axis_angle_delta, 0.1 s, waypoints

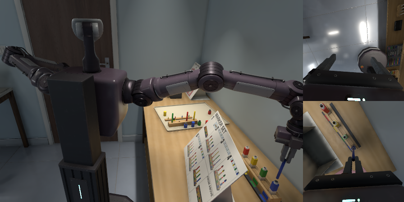R -53 -808 225, 0 0 -100, -28 -96 0, 9. L 404 380 94, 0 0 -100, 0 -100 0, 110. Base. Camera -693 -389 706, 90 15 -41, 17 -98 2

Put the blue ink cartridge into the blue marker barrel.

right position: -0.2 0.1 -2.1; rotation: 0.19 -0.45 0.87 0.7; gripper: 0.0
left position: 0.0 0.0 0.0; rotation: -0.67 -0.74 -0.02 0.1
base: 0.0 0.0 0.0
